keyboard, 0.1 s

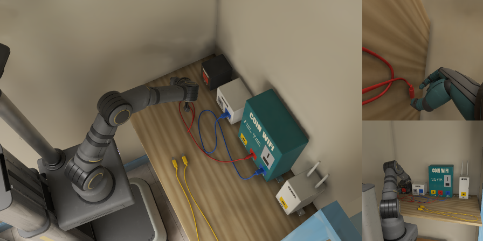R -41 1381 834, 37 79 48, -86 9 51, 17, tips 13 18 105, 13 58 105, 6 37 62. Base. Camera 2254, -3 90 43, 100 4 0

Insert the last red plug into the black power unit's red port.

> a2 f1 s2 i1 l1 x17 thumb 0 2 0 index -1 2 0
